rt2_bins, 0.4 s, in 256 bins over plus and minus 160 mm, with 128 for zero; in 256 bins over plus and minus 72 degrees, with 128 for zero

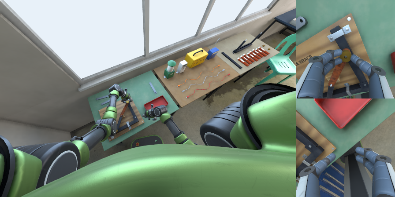R 322 -68 950, 0 0 -100, -32 -95 0, 49, tips 0 -34 145, 12 33 147, -12 33 147. L 542 124 901, 0 5 -100, -24 -97 -5, 19, tips 0 20 144, 12 -17 146, -12 -15 146. Base. Camera 94 -11 1827, 43 -8 -90, -18 -98 0

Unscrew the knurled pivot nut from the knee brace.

0 128 128 128 128 128 128 154 128 128 128 128 128 128 128 128 128 128 128 130 129 127 208 248 128 128 128 128 128 128 128 128 128 128 128 128
